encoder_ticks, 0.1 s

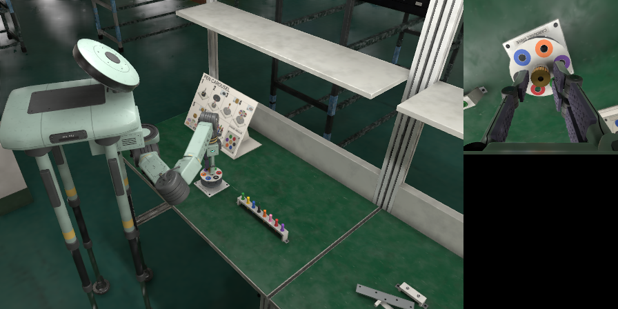R joints 84 100 -64 140 -63 98 -122, 496 -55 905, 0 0 -100, -3 100 0, 34. Torso joints 586. Base. Camera 199 -1408 2013, 22 77 -60, 96 -28 0
3008,3188,1322,3641,1329,3164,664,34,586,0,0,2048

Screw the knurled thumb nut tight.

2993,3159,1330,3641,1320,3193,387,34,586,0,0,2048
